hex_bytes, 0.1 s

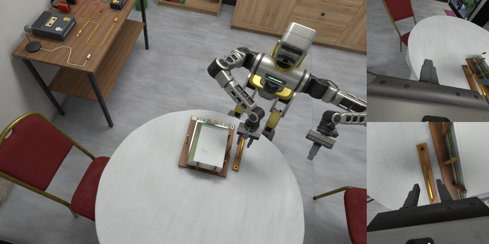R 364 1177 583, -8 97 -25, -95 0 31, 43. L 638 1070 464, -42 53 -74, -87 0 50, 0. Base. Camera 1269, 3 86 51, 100 -4 0

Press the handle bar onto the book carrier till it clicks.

8008008008008008009C2800800800800800800FFF800800800
